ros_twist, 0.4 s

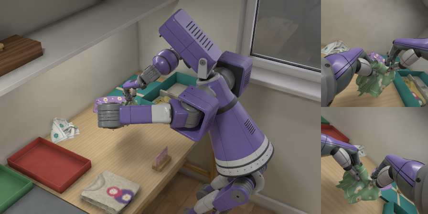R 525 -14 198, 13 2 -99, 98 13 14, 0, tips 14 35 125, 21 48 125, 6 50 127, -13 47 122. L 515 32 175, 0 -83 -56, -100 1 0, 0, tips 15 -42 126, 21 -54 127, 2 -49 126, -13 -47 122. Base. Camera -515 1331 1281, 44 -70 -55, -85 -53 0

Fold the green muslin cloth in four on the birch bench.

right_twist: {linear: {x: 0.000, y: 0.000, z: 0.000}, angular: {x: 0.00, y: 0.00, z: 0.00}}
right_gripper: {position: 0.050}
right_thumb: {thumb_x: -0.008, thumb_y: -0.134, thumb_z: 0.032}
right_index: {index_x: 0.004, index_y: 0.109, index_z: 0.021}
right_middle: {middle_x: -0.003, middle_y: 0.091, middle_z: 0.013}
right_ring: {ring_x: 0.000, ring_y: 0.064, ring_z: 0.000}
left_twist: {linear: {x: 0.000, y: 0.000, z: 0.000}, angular: {x: 0.00, y: 0.00, z: 0.00}}
left_gripper: {position: 0.000}
left_thumb: {thumb_x: 0.000, thumb_y: 0.000, thumb_z: 0.000}
left_index: {index_x: 0.000, index_y: 0.000, index_z: 0.000}
left_middle: {middle_x: 0.000, middle_y: 0.000, middle_z: 0.000}
left_ring: {ring_x: 0.000, ring_y: 0.000, ring_z: 0.000}
cmd_vel: {linear: {x: 0.000, y: 0.000}, angular: {z: 0.000}}
